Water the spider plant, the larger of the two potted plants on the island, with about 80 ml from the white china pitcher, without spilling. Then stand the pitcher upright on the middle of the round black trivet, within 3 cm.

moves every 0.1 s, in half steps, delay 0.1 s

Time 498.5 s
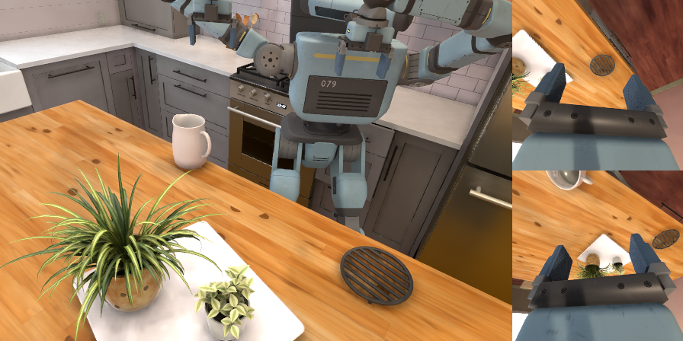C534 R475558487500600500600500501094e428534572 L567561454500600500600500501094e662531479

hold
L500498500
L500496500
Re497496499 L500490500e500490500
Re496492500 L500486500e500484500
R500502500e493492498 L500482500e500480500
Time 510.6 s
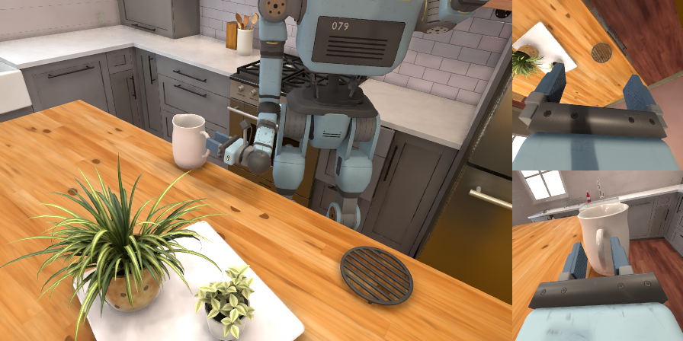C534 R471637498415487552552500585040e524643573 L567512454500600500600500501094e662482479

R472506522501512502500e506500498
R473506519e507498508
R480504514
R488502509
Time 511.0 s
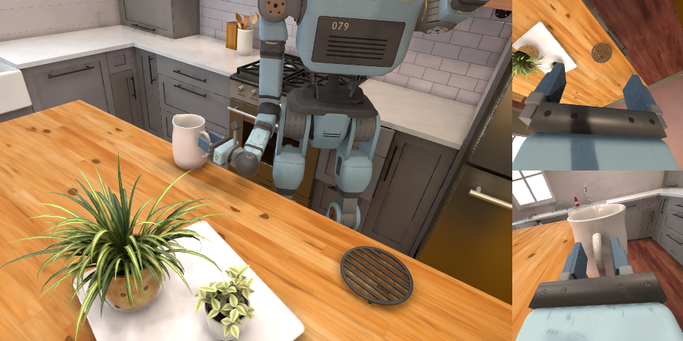C534 R465638502420486558558500581040e524643573 L567512454500600500600500501094e662482479

R495502504
hold
R500500500500500500460
hold
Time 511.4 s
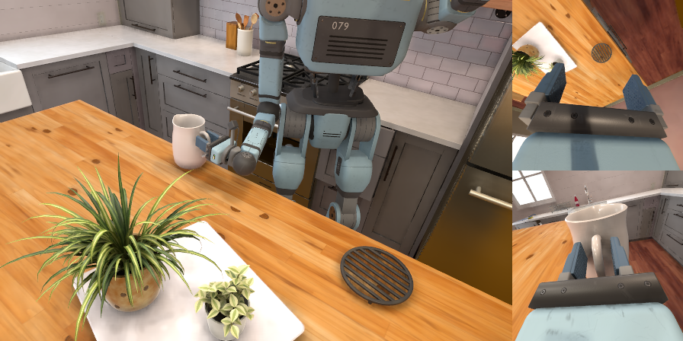C534 R464639503419486558558500581040e524643574 L567512454500600500600500501094e662482479

hold
hold
hold
hold
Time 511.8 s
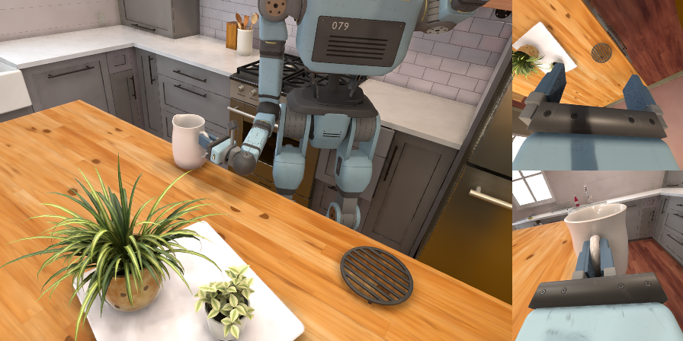C534 R464639503420486558558500581012e524643574 L567512454500600500600500501094e662482479

hold
hold
R500492500
R499482498
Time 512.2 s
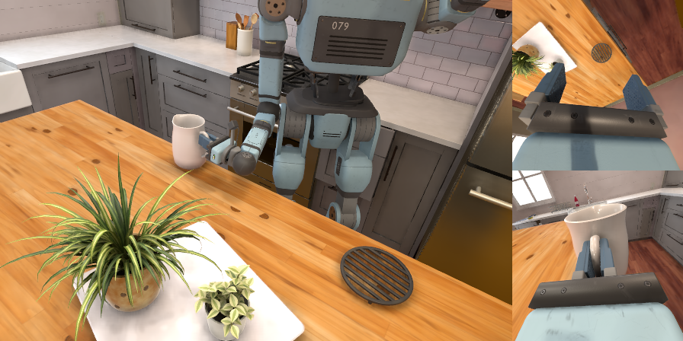C534 R464639503420486558558500581012e524643574 L567512454500600500600500501094e662482479

R500462496
R500444489501498504500
R499424477501492504500e503502481
R499412464501488504500
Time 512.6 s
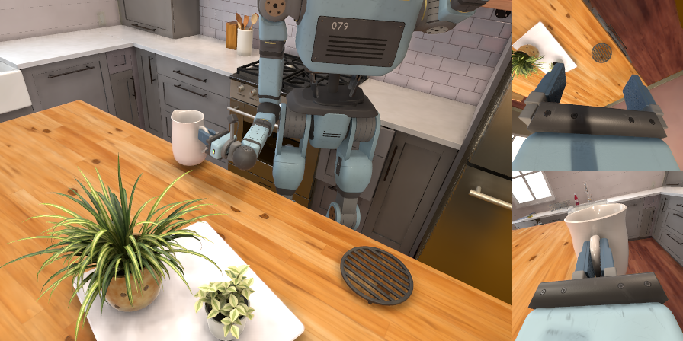C534 R463632502419488557558500582012e524643573 L567512453500600500600500501094e662482479

R497410449500480500500
R495410438497472497500e501500459
R495414431495470493500
R497418428496470489500
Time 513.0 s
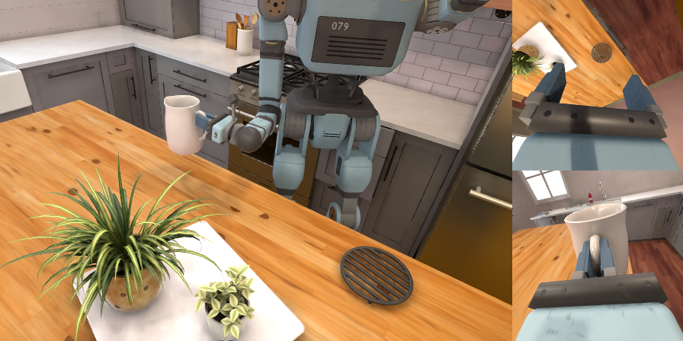C534 R463613491411491545545500589012e525643565 L567512453500600500600500501094e662482479

R498422423496468484500
R496426420495470483500
R497428415496470484500e491486417
R498428413498470484500e488482415
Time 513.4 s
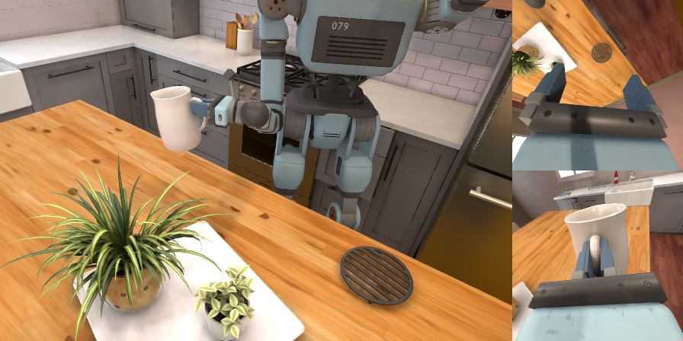C534 R462595472402508520520500598012e525641545 L567512454500600500600500501094e662482479

R497432411498472484500
R498432408498472484500
R500434408500470485500e481468409
R499436406502470484500e473462410
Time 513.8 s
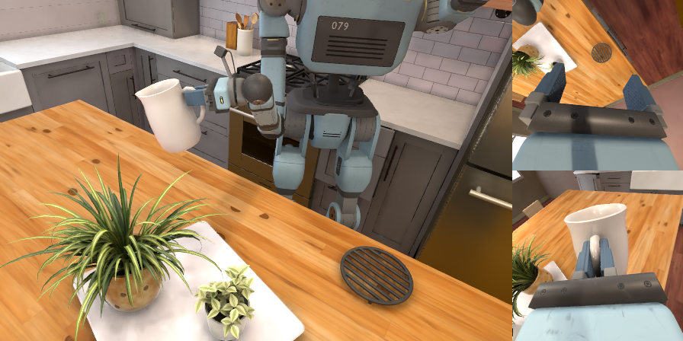C534 R461581453403523498499501600012e524634524 L567512453500600500600500501094e662482479

R499440404502472484500
R499440404502472484500
R501442403504472483500
R502444402506470483500
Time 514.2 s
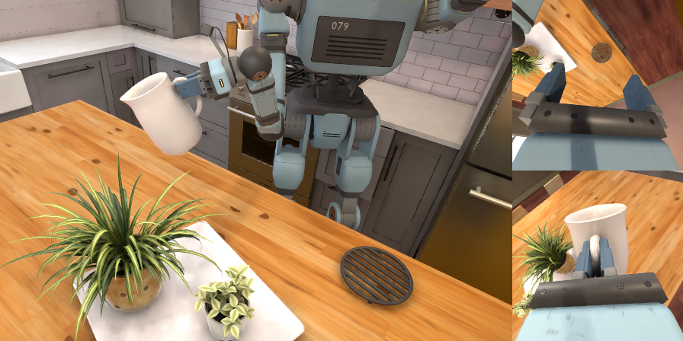C534 R460570434409536481480500598012e523626509 L567512453500600500600500501094e662482479

R504446402506470483500
R502448402508470482500
R502450402508468482500
R504454406508468482500
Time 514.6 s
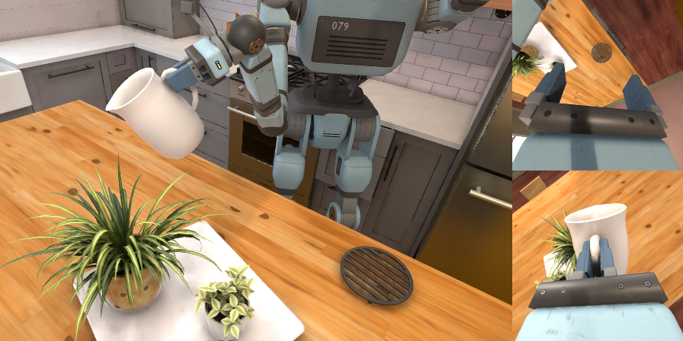C534 R460559413421550465459500591012e521611490 L567512453500600500600500501094e662482479

R504460412511472483500
R504466423512474487500e491430450
R504474438508478488500e494442462
R505480453507482491500
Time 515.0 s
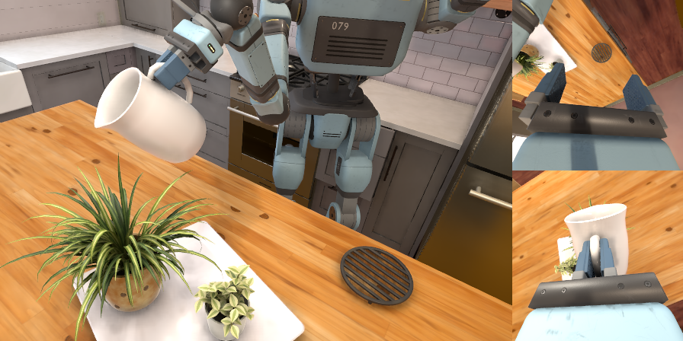C534 R461551394437563454440500580012e519595477 L567512453500600500600500501094e662482479

R504486471504488494500
R502490484503492497500e483486494
R504494494
hold
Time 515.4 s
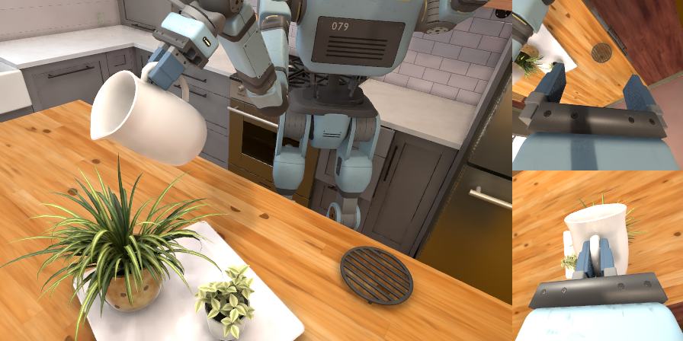C534 R461549386446568450432500574012e516588473 L567512453500600500600500501094e662482479

hold
hold
hold
hold
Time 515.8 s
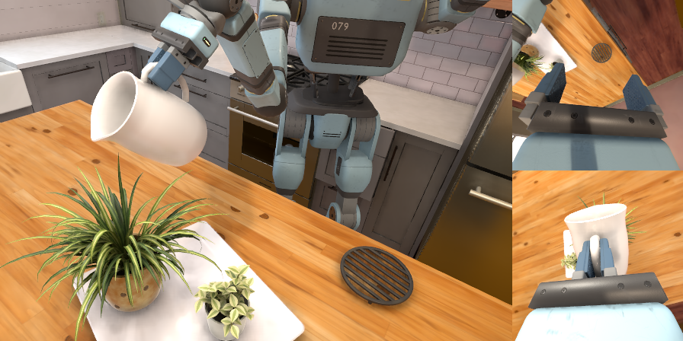C534 R461549385446568450432500574012e516588473 L567512453500600500600500501094e662482479

R501492504
hold
hold
R503494503
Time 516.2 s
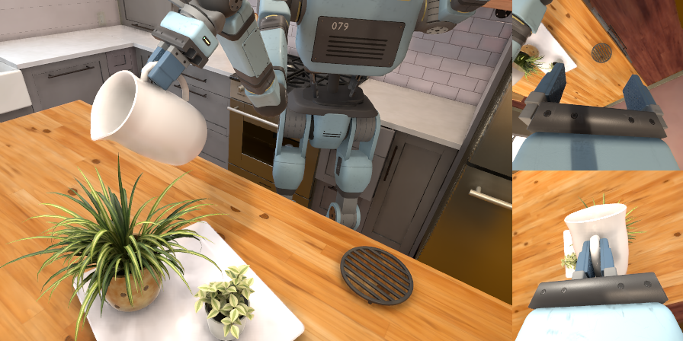C534 R461548386446568450432500574012e516588473 L567512453500600500600500501094e662482479

hold
hold
R501496502501500497500
R498500501506500493500
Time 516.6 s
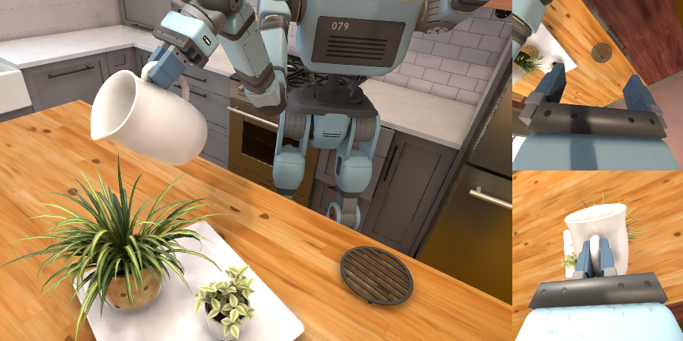C534 R461548386446568450432500574012e516588473 L567512453500600500600500501094e662482479

R494502496511500489500
R491506493512500487500
R490508491515500483500
R487512490518500480500
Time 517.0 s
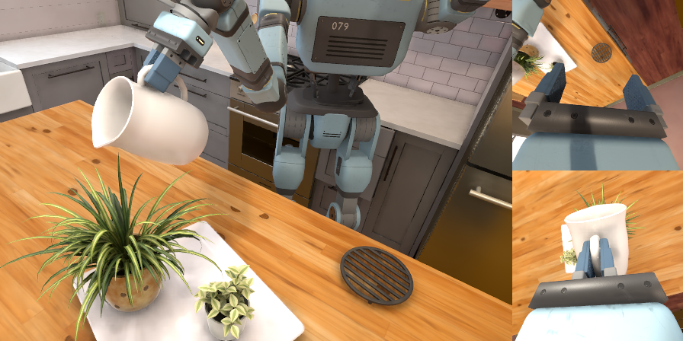C534 R459550384452575456432500574012e515583471 L567512453500600500600500501094e662482479

R484514487518500480500
R484516487516500481500
R487514488515500483500
R487512488515500483500
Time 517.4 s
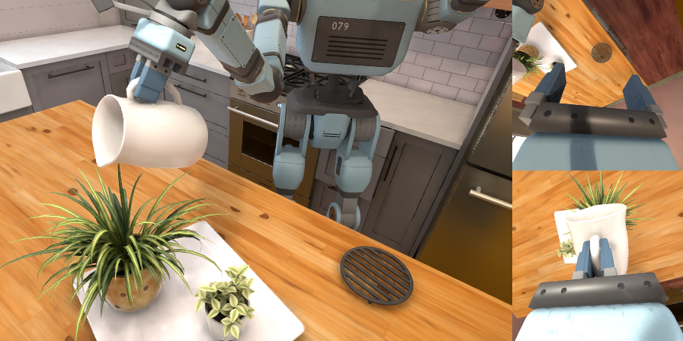C534 R456555381464587467432500574012e510574467 L567512453500600500600500501094e662482479

R487508488514500486500
R487504490510498487500
R487500490509498490500
R485498489508500493500
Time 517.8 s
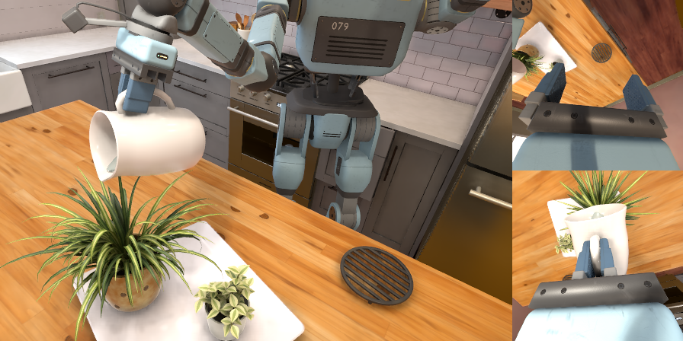C534 R453558378474593475432500573012e506566465 L567512453500600500600500501094e662482479

R490498491506500493500
R493496494504500494500
R497494497505500496500
R500494500503500497500
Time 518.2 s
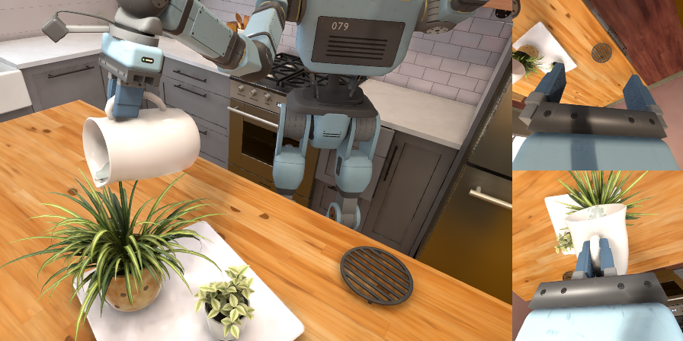C534 R450559375478595479432500573012e501560464 L567512453500600500600500501094e662482479

R501494502503500497500
R501492502503500497500
R501492502503500497500
R501492502
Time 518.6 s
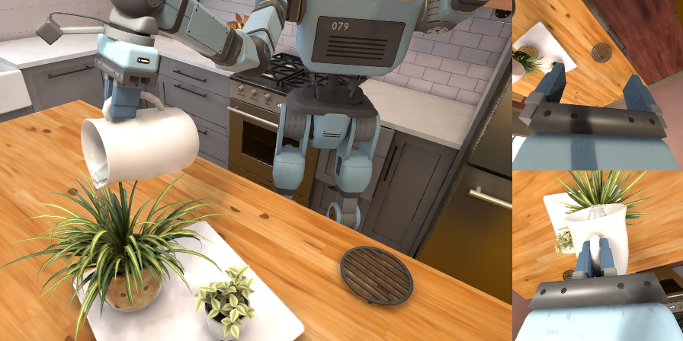C534 R449559375480596481432500573012e500557464 L567512453500600500600500501094e662482479

R501492502503500497500
R501492502
R498492501503500497500
hold
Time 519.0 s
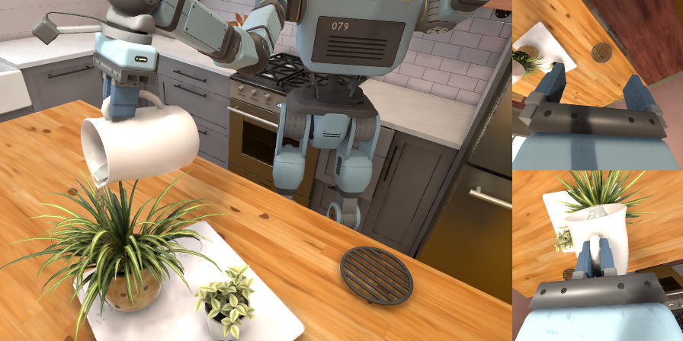C534 R449559374481597483432500573012e499555464 L567512453500600500600500501094e662482479

hold
hold
hold
hold
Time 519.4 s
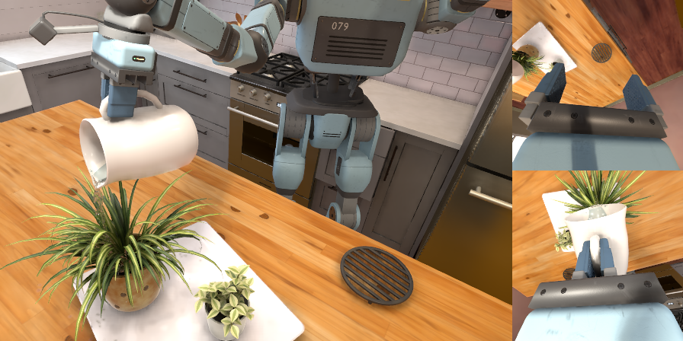C534 R449559374482597483432500573012e499554464 L567512453500600500600500501094e662482479

R506496504498500501500
R510496509495500504500
R517494515494500507500
R521488522491500510500
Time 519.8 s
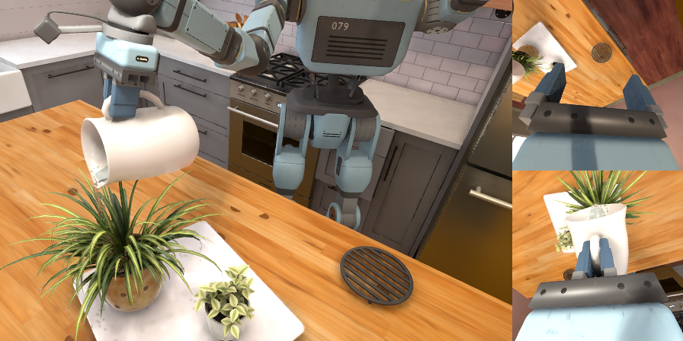C534 R449559375480596481432500573012e500558464 L567512453500600500600500501094e662482479

R531480529487500516500
R535474536482500520500e552570516
R540468536479500523500
R537466535475502525500
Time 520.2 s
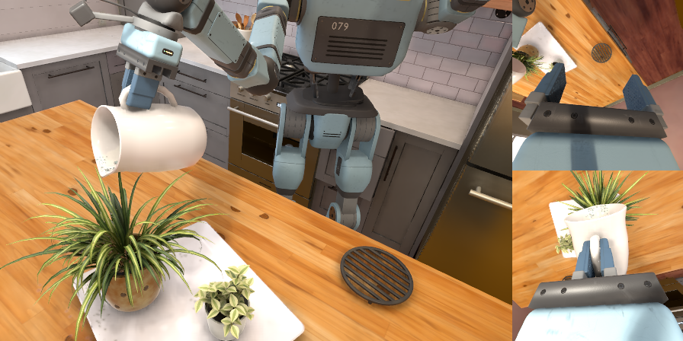C534 R455556380468590470432500573012e509571467 L567512453500600500600500501094e662482479

R531468531476502527500
R525474525478500526500
R520480518482500520500
R513486512486500514500
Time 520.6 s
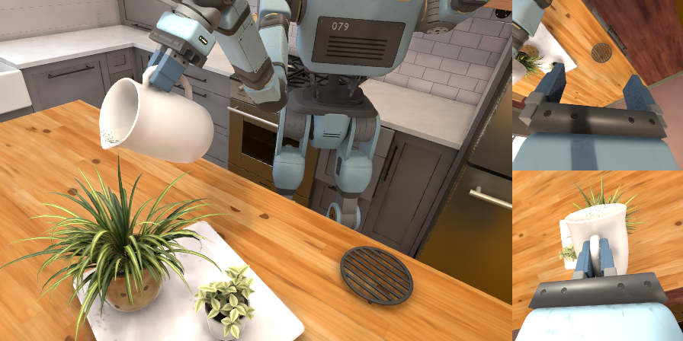C534 R462550387451575455432500573012e516585472 L567512453500600500600500501094e662482479

R507490508492500507500
R504492505497500503500
hold
R501496502
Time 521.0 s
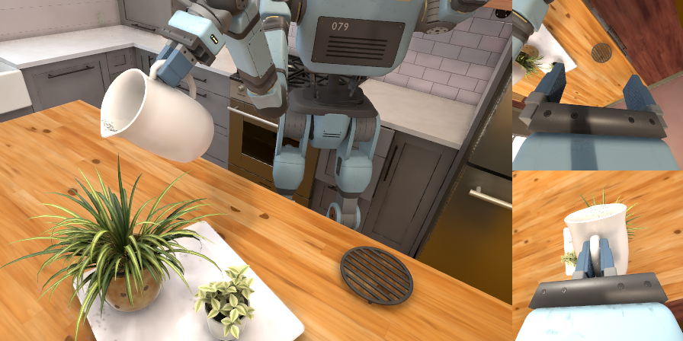C534 R464548388446568450432500573012e517589474 L567512453500600500600500501094e662482479

hold
hold
R503496501498500501500
hold
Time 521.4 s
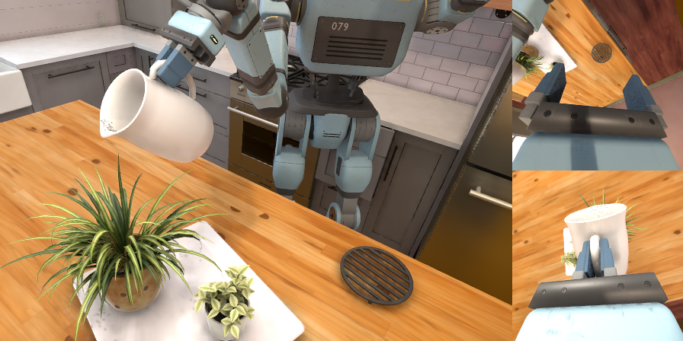C534 R464548388446568450432500573012e517590474 L567512453500600500600500501094e662482479

hold
R501494504
hold
hold
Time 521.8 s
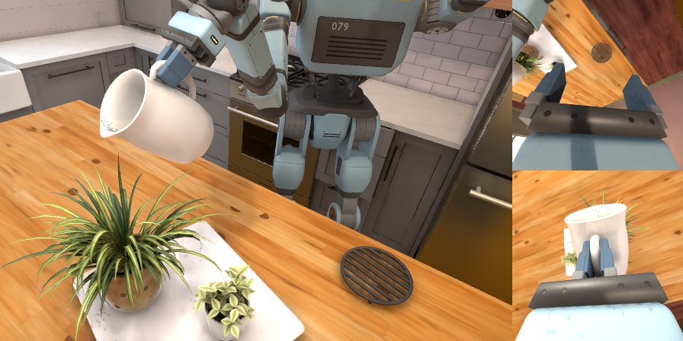C534 R464548388446568450432500573012e517590474 L567512453500600500600500501094e662482479

hold
hold
hold
hold
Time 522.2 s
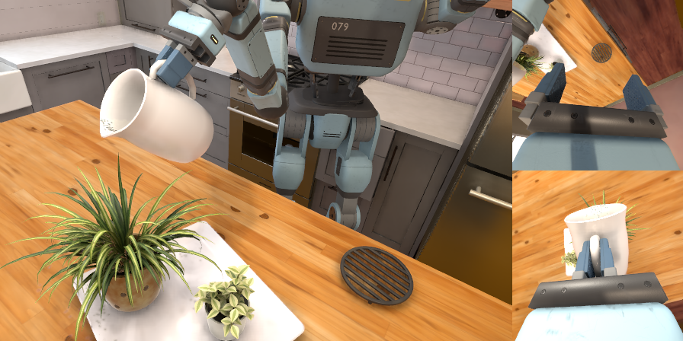C534 R464548388446568450432500573012e517590474 L567512453500600500600500501094e662482479

hold
hold
R503496503
R510498503499498503500
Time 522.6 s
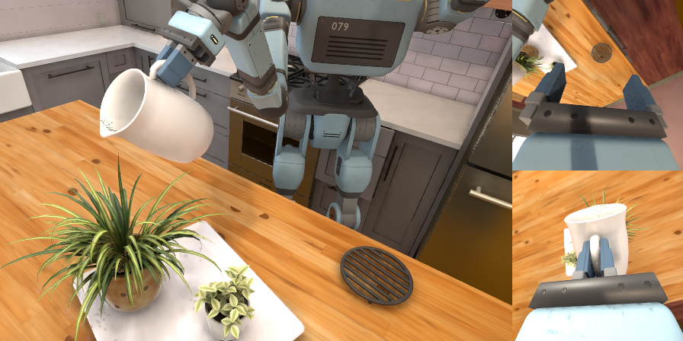C534 R464548388446568450432500573012e517590474 L567512453500600500600500501094e662482479

R519500503496498506500
R537504507492496507500e497530520
R555508509491492510500e492544529
R571516511488488513500e485556538
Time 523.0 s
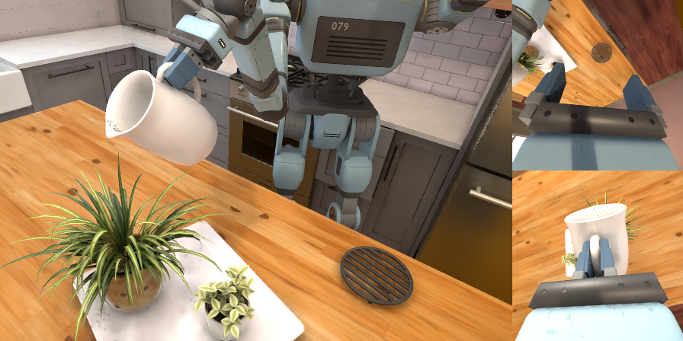C534 R468549388445564447431500572012e517594477 L567512453500600500600500501094e662482479

R586524511484488515500e499564546
R598528513482486515500e522564551
R604532513482486515500e534562553
R604534513482486515500e533558556
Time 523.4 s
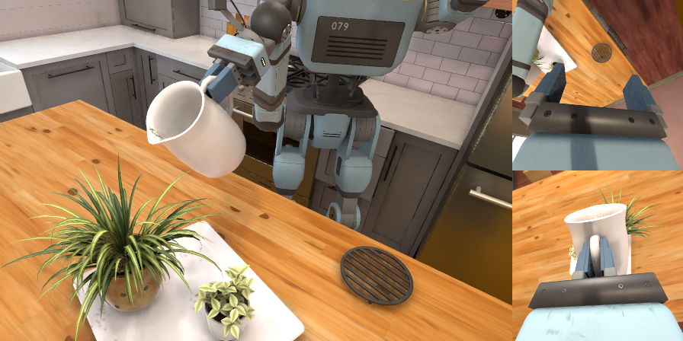C534 R488556391445550433423500564012e520610489 L567512453500600500600500501094e662482479

R602538514482486515500e531554557
R598540513482488514500e527550558
R598542513481488512500e525546559
R598544513481488512500e521542558
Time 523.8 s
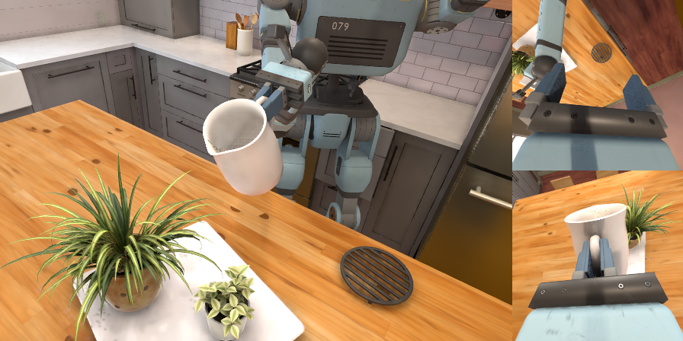C534 R511565393447534422417500556012e526621502 L567512453500600500600500501094e662482479

R600546514482488514500e517538555
R598548515481488512500e515534554
R596548514481486512500e512530551
R595550512481486512500
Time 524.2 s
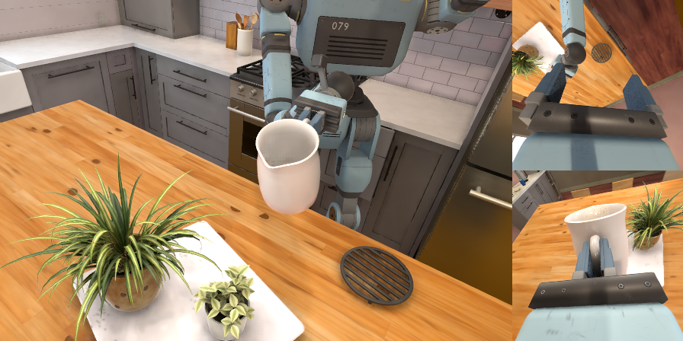C534 R532576396453518414412500548012e530629514 L567512453500600500600500501094e662482479

R593552513480488510500
R591554514480488510500
R591556514478486511500
R591558514478486509500
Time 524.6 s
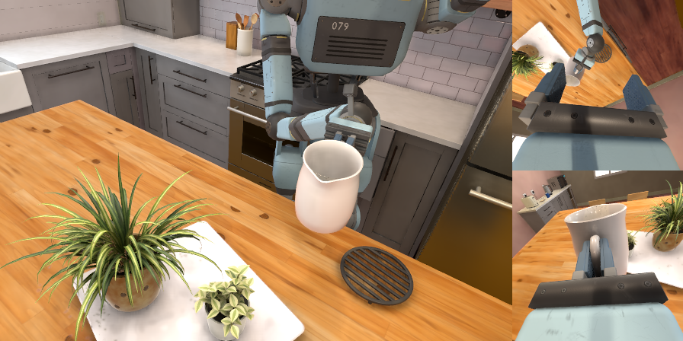C534 R553589399461501408408500539012e531633523 L567512453500600500600500501094e662482479

R587562513481486507500
R582564513485488506500
R578566512489488504500
R571566511493490503500
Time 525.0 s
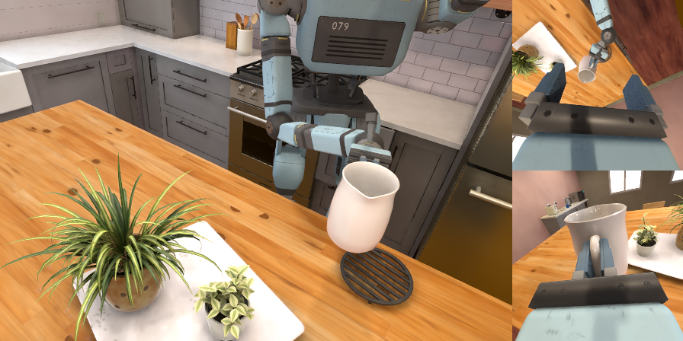C534 R570601401469489406405500531012e532634526 L567512453500600500600500501094e662482479

R562564510496492501500
R550560508
R542558507
R535552506
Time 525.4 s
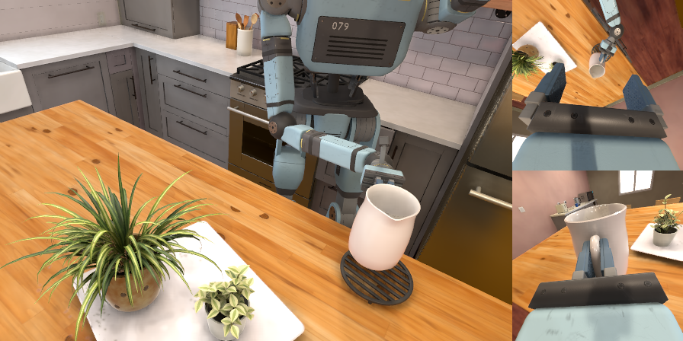C534 R584617403475487404403500525012e534634526 L567512453500600500600500501094e662482479

R527546504
R519542503496498501500
R512536504
R505528502
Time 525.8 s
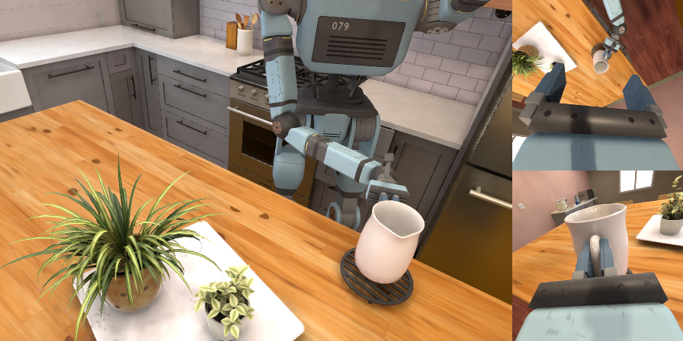C534 R591629404476486404403500524012e537633525 L567512453500600500600500501094e662482479

R503520501
R501514502
R501506502
R501500502
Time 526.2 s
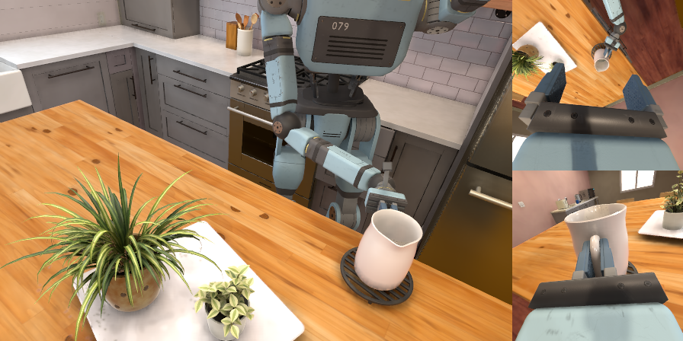C534 R591634404476486404403500524012e537633525 L567512453500600500600500501094e662482479

hold
hold
R500502500500500500524
hold
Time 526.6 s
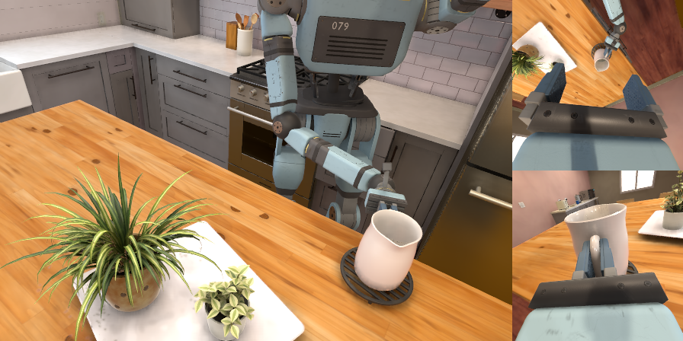C534 R591634404476486404403500524012e537633524 L567512454500600500600500501094e662482479

hold
hold
R499500503500500500540
R502500510500500500540
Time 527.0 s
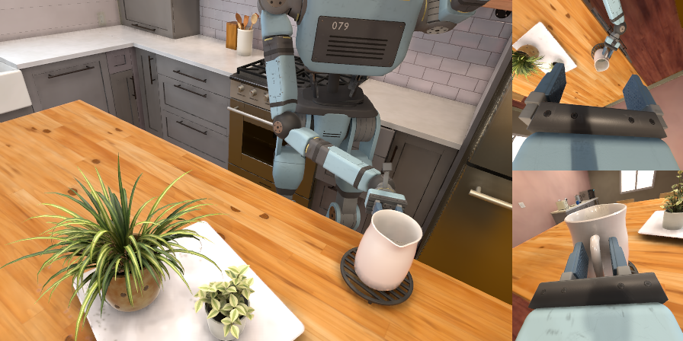C534 R591634404476486404403500524046e537633524 L567512454500600500600500501094e662482479

R504498522500500500537
R510490541
R514482557e480514525
R515472561e478514526
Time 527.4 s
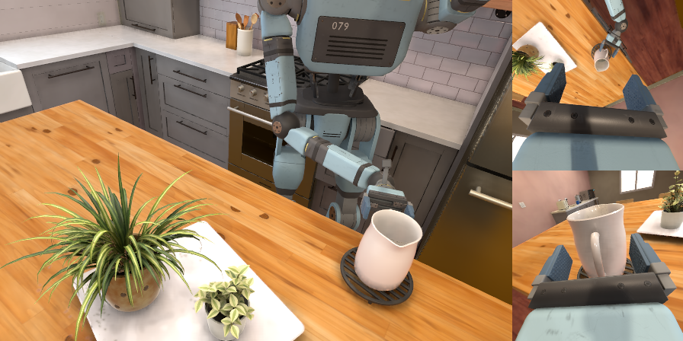C534 R593633411476486404403500524094e535635530 L567512454500600500600500501094e662482479

R514464552e490512530
R511470539e495508519
R506478521e491502504
R501490508e492500497
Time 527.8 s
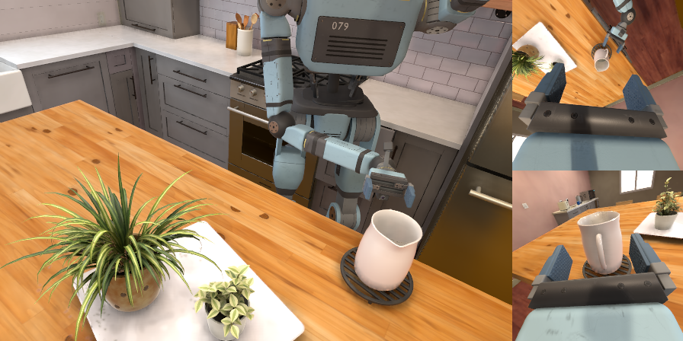C534 R595627421476486404403500524094e534637534 L567512454500600500600500501094e662482479

L499500498
hold
hold
hold
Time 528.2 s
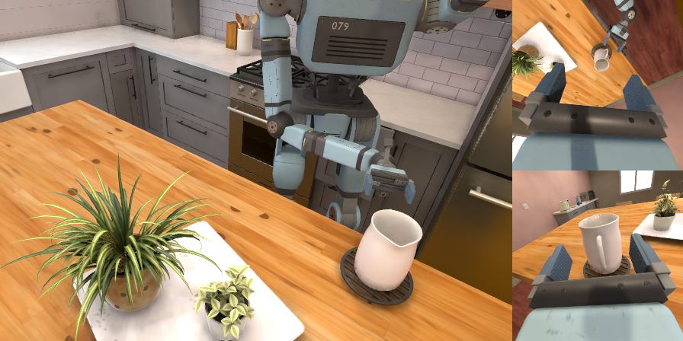C534 R595626422476486404403500524094e532637533 L567512453500600500600500501094e662482479

hold
hold
R501502497
hold
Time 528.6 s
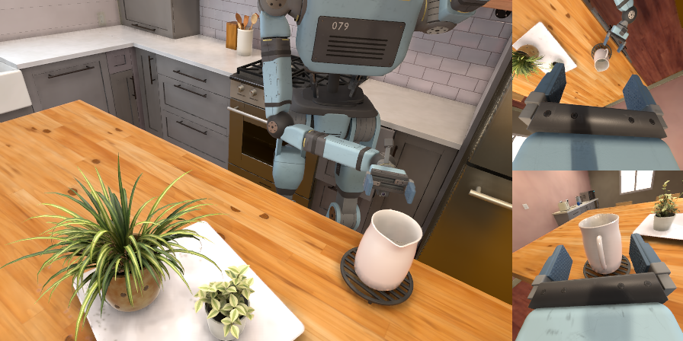C534 R595626422476486404403500524094e533637533 L567512454500600500600500501094e662482479

hold
hold
hold
hold
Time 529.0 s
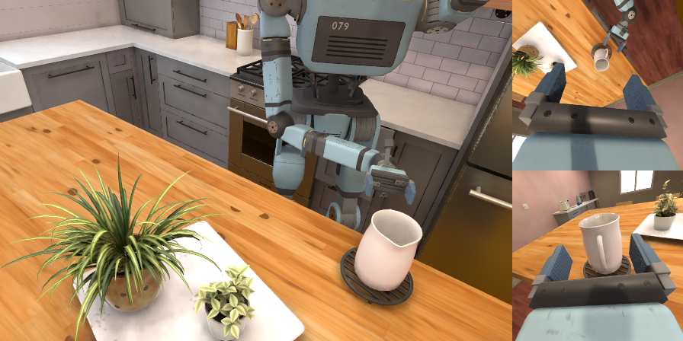C534 R596626422476486404403500524094e533637533 L567512454500600500600500501094e662482479

hold
hold
hold
hold
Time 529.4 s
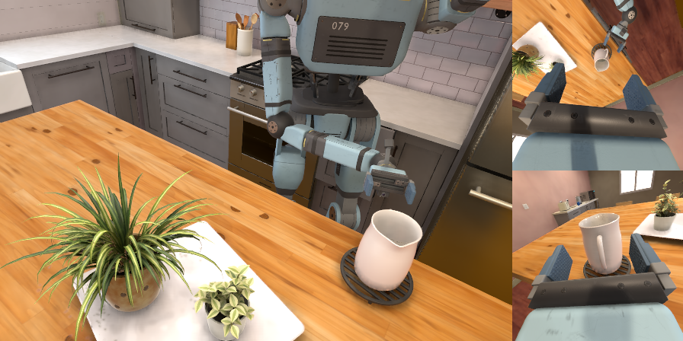C534 R596626422476486404403500524094e533637533 L567512454500600500600500501094e662482479

hold
hold
hold
hold
